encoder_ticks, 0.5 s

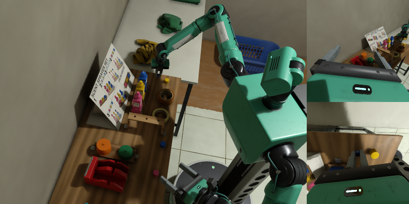R joints 60 105 -101 103 -92 50 100, 282 -674 49, 0 0 -100, -98 20 0, 14. L joints 25 35 -1 136 -101 64 -29, 497 152 444, 52 -85 -13, -82 -44 -38, 110. Torso joints 720. Camera 766 530 1426, -23 -57 -79, -96 25 9
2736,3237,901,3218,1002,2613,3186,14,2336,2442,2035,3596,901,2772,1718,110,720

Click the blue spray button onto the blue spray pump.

2757,3264,964,3252,1014,2698,2777,0,2338,2443,2035,3595,901,2773,1720,110,720
